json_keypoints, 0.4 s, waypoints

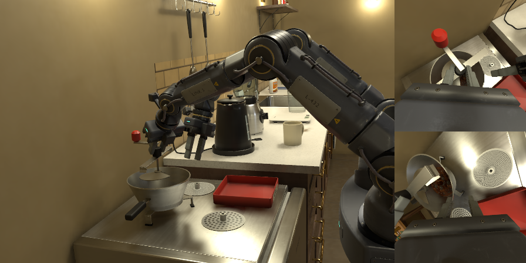R 640 -148 153, 19 32 -93, -38 -85 -37, 39. L 712 -35 207, 51 -41 -76, -62 -79 0, 26. Base. Camera 178 973 516, 36 -91 -23, -93 -35 -6
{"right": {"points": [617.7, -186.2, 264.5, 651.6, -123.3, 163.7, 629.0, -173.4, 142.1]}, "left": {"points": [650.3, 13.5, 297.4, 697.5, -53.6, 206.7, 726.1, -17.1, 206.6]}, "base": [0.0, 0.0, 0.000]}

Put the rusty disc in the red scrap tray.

{"right": {"points": [642.6, -113.3, 262.3, 675.2, -62.5, 154.4, 672.9, -121.2, 142.7]}, "left": {"points": [649.4, 75.7, 337.1, 707.4, 21.4, 246.6, 719.1, 37.7, 246.5]}, "base": [-0.1, -0.1, 0.000]}
